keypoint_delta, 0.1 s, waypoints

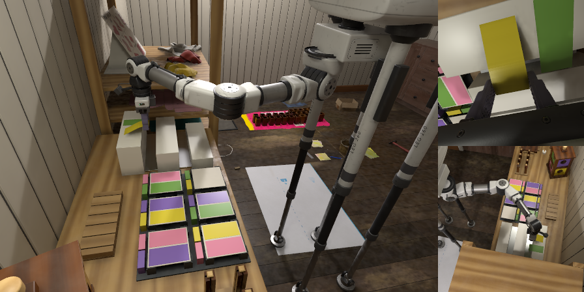R -266 497 895, 0 100 0, -20 0 98, 50. Base. Camera 659, 2 55 83, 100 -4 0

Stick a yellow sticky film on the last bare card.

R524467486499500505501500496 B500500500
